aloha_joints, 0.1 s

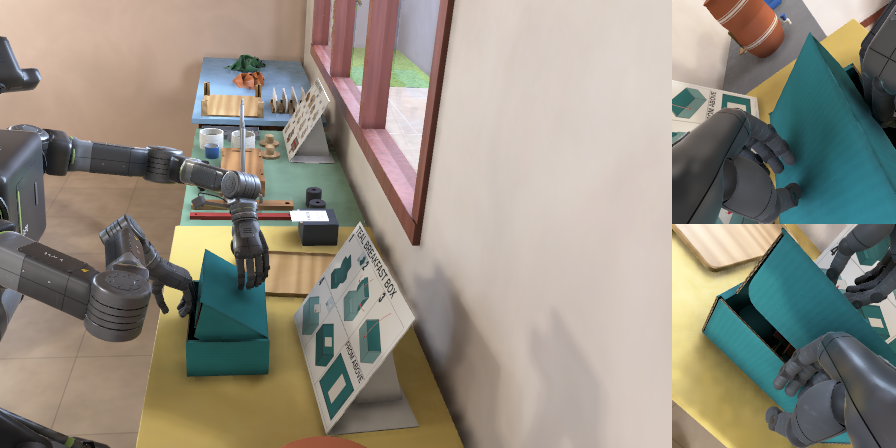R joints 82 30 -96 129 39 -87 91, 374 -34 93, -3 -1 -100, 98 19 -3, 19, tips 15 30 124, 21 63 125, 3 65 125, -12 64 121, -27 66 109. L joints 78 23 -73 79 95 -62 -33, 530 -9 146, 2 -7 -100, -15 99 -7, 18, tips 14 -31 124, 21 -64 125, 4 -63 126, -13 -64 121, -27 -67 109. Torso joints 275. Base. Camera 494 -1339 925, 16 89 -42, 99 -15 7
[1.366, 0.409, -1.281, 1.373, 1.667, -1.073, -0.581, 0.18, 0.014, -0.031, 0.124, 0.021, -0.064, 0.125, 0.004, -0.063, 0.126, -0.013, -0.064, 0.121, -0.027, -0.067, 0.109, 1.423, 0.519, -1.681, 2.252, 0.687, -1.519, 1.587, 0.19, 0.015, 0.030, 0.124, 0.021, 0.063, 0.125, 0.003, 0.065, 0.125, -0.012, 0.064, 0.121, -0.027, 0.066, 0.109, 0.275, 0.000, 0.000, 0.000]

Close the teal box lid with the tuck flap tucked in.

[1.347, 0.418, -1.289, 1.394, 1.657, -1.060, -0.572, 0.22, 0.019, -0.028, 0.125, 0.021, -0.064, 0.125, 0.004, -0.064, 0.126, -0.013, -0.065, 0.122, -0.027, -0.066, 0.109, 1.422, 0.519, -1.679, 2.249, 0.689, -1.517, 1.587, 0.20, 0.015, 0.030, 0.124, 0.021, 0.063, 0.125, 0.003, 0.065, 0.127, -0.012, 0.064, 0.121, -0.027, 0.067, 0.110, 0.275, 0.000, 0.000, 0.000]
